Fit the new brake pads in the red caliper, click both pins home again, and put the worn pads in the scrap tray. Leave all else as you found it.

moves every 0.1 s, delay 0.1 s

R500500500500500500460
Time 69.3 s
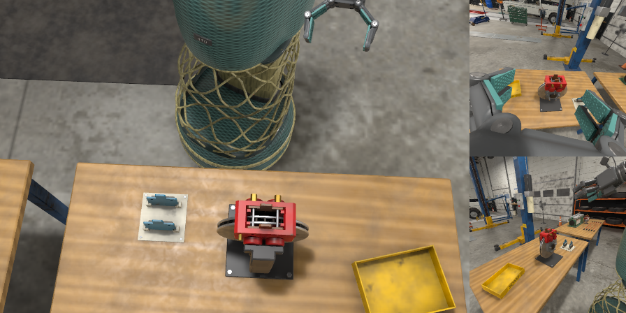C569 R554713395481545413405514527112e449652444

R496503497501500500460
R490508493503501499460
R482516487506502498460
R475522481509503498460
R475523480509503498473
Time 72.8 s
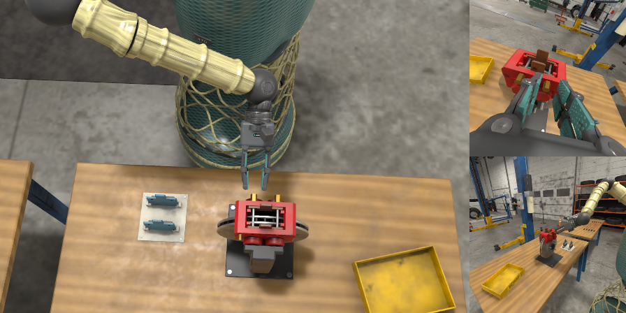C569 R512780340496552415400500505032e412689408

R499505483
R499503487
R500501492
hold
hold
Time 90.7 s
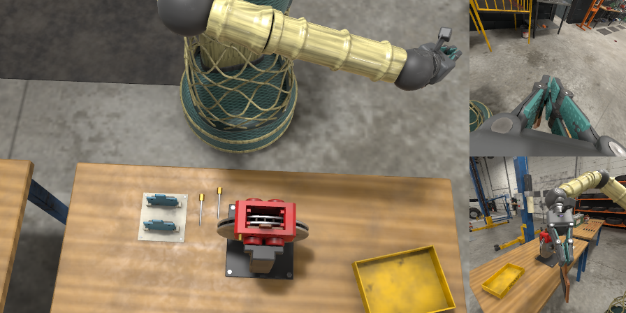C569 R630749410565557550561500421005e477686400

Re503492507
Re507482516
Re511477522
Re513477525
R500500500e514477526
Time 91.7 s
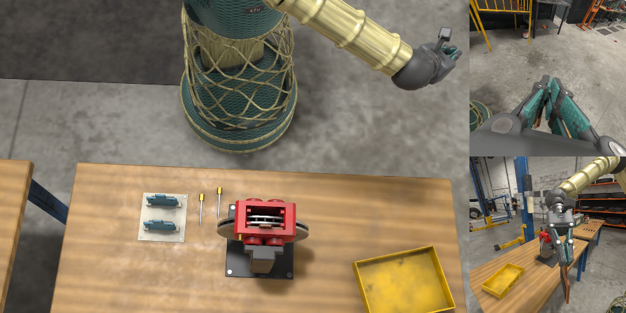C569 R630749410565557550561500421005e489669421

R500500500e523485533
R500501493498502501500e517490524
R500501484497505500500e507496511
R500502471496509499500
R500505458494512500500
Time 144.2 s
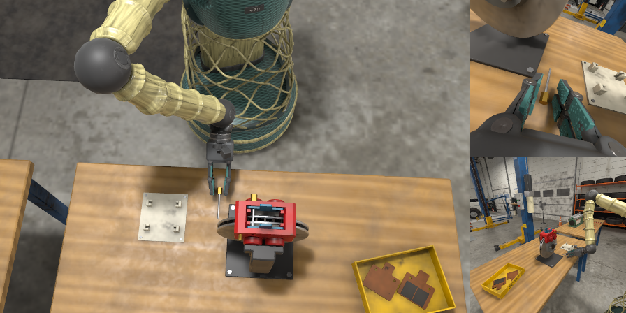C569 R487850359497556417400500504030e431715383

R501501500501500500470
Re504498501
hold
hold
hold
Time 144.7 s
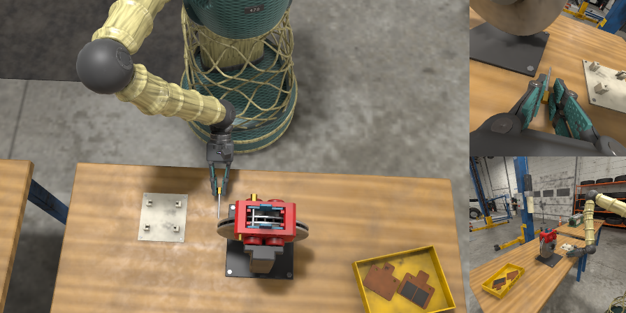C569 R487850359496556418400500504016e432714383

hold
R500491500
R501479502
R503465504
R506455505e496461522
R510450505e499455526
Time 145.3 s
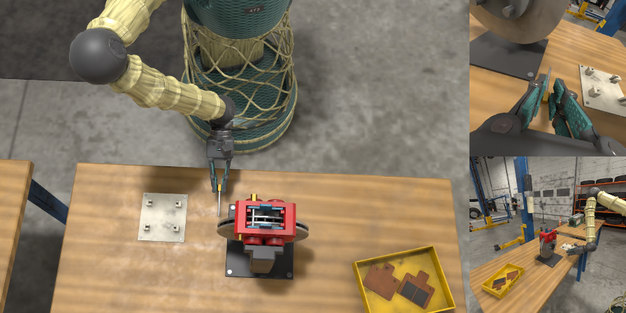C569 R488842360497557418400500504016e429707387

R513448506e498455529
R515447505
R517449505499501501500
R522450503e507462530
R527452502499500500500e510464530
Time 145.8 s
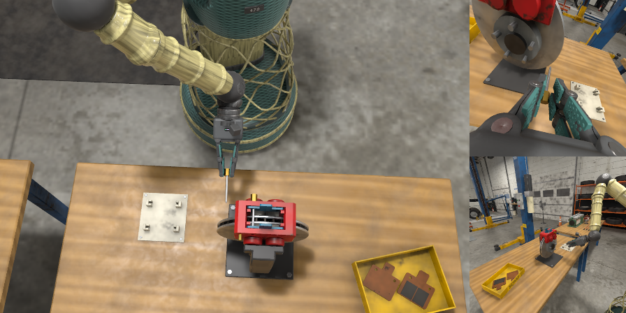C569 R495813363496556418400500505016e428683403

R532456501498500500500e515469525
R536460499498500500500e522475521
R541466497498500500500e527480516
R544470496497500500500e530486512
R539476493e527491508
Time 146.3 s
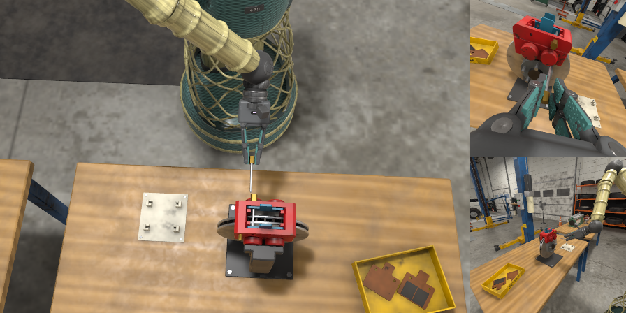C569 R513790363495554416400500505016e438667416

R529482490498500500500e519494505
R518489486e510498501
R509494485e503502497
R503497490e499502497
Re499501499
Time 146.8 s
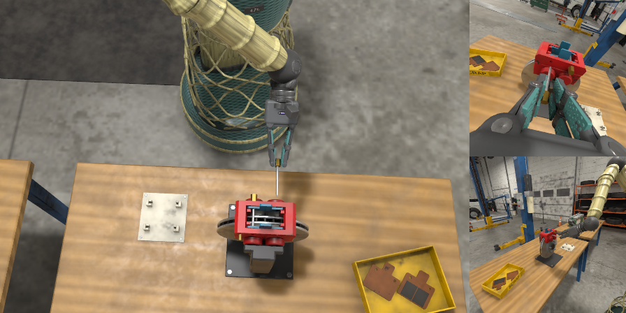C569 R527781356495552415400499506016e448664418

R500500500
hold
R500500499
R500500496499500500500
R500500493
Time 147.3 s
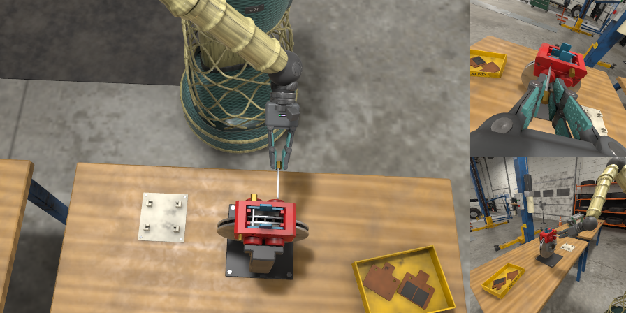C569 R527781355495552415400500505016e448665418

R500500490
R500500487
R499500484
R499499481
R500500482
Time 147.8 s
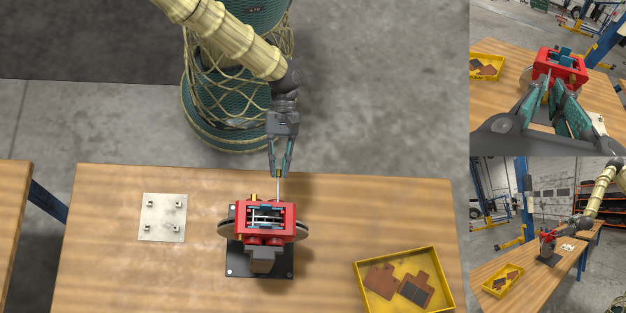C569 R527781349495551414400500505016e447667416

R500500484
R500500490
R500499493499500500512
hold
hold
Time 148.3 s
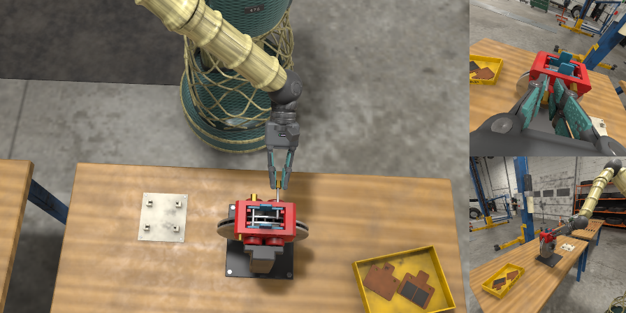C569 R527781342495551414400500505017e446668414

hold
R500500502
R501501509e504497503
R501503515e504496504
R501503518500499500500e503497503
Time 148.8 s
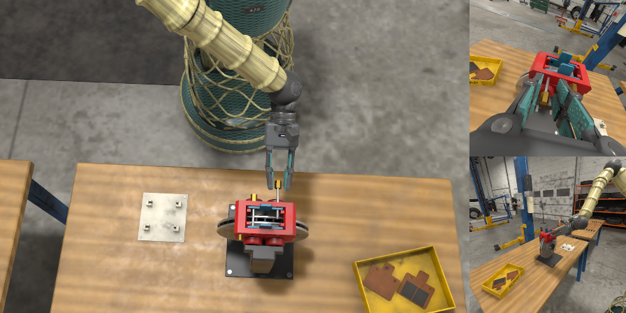C569 R527782343495551414400500505028e446668414

R500504517501499500500e501497503
R500502511
hold
R501500501
R500500500500500500472
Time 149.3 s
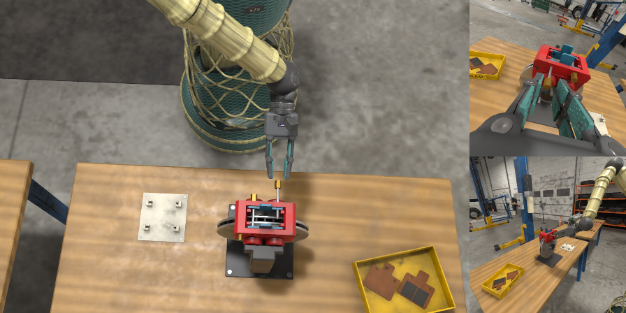C569 R527783350496551414400500504028e447667416

R500500500
hold
hold
R500500499
R500500493
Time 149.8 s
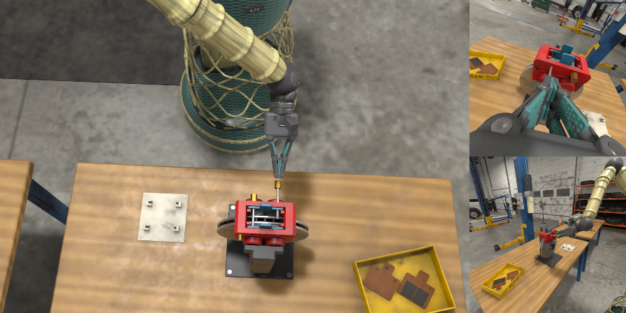C569 R527783350496551414400500504000e447667415

R500500487
R500501482
R499501479
R498501472
R498502471
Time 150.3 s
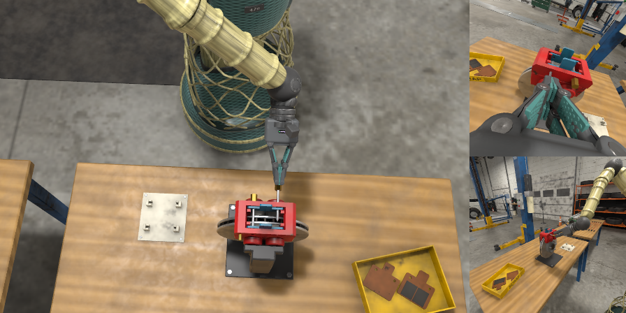C569 R527783344496552415400500504000e446669414

R499501474
R500502480
R499502487
hold
hold
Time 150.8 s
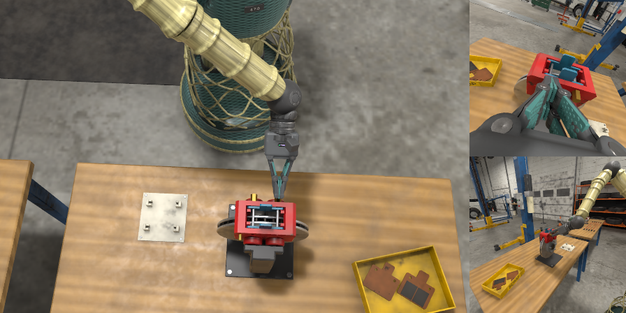C569 R527783337496553415400500504000e445671411

R500502496
R500501505498501500540
R499500520499500500540e503493507
R498495533499500500540e501488513
R495489539499500500530e497485517
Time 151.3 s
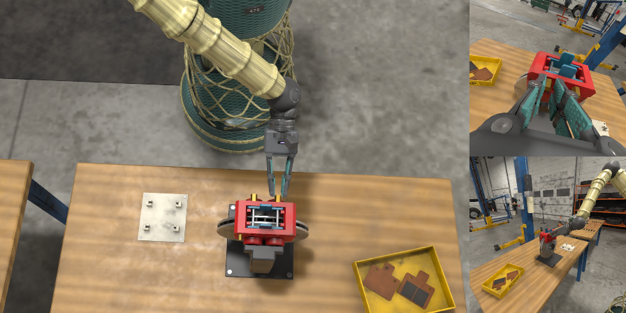C569 R526783340496552415400500504031e445669413

R492489536
R492491527
R494494519
R497497510
hold
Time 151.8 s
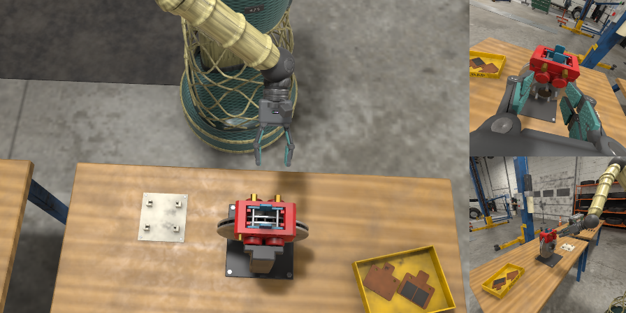C569 R523778357496551414400500504061e442663421

R500500500
hold
hold
hold
hold
